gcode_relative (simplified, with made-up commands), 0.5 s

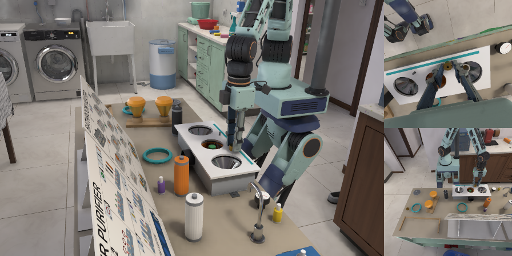R 347 318 919, 0 0 -100, -1 100 0, 31. Base. Camera 753 1117 1361, -29 -86 -41, -95 31 2

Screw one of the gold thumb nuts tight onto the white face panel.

G91 G1 X-0.7 Y-0.3 Z0.2 A-0.2 B-0.1 C19.0 S11.5
